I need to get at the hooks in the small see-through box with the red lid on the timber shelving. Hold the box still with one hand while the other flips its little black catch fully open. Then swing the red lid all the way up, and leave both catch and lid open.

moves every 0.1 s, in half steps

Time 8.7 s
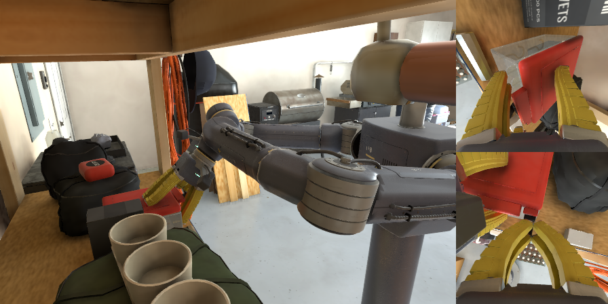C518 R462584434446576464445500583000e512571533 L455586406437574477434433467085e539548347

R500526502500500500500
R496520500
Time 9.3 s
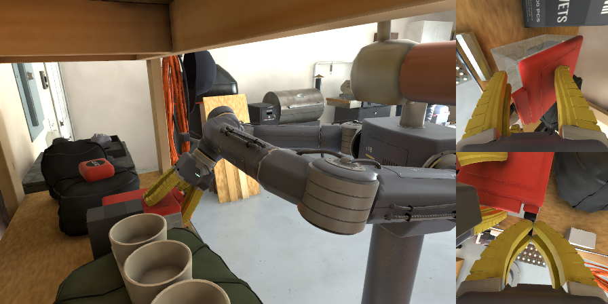C518 R462586434445575463445501583000e512572534 L455586406437574477434433467085e539548347

R500492502 L502512500
R506480506 L502502502
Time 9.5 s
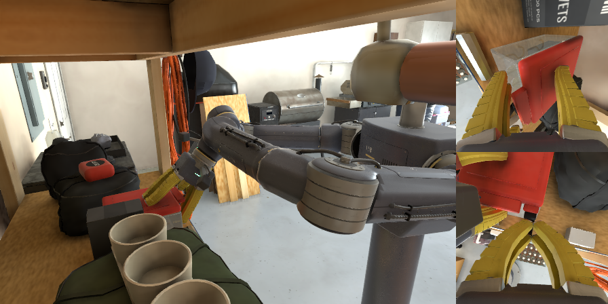C518 R462585434446576463445501583000e512572534 L455586405437574477433433467085e539548347

R517472513500500502500 L504492502502502498500
R529468523498500504500 L502476504498502504500
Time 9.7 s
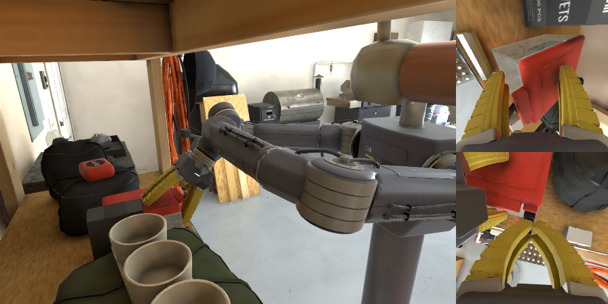C518 R464582435445575463445501583000e513570535 L456586406438575477433434467093e539548347

R539470531498500504540 L502468506494500510500
R543474534496498504540 L502464508493500516500
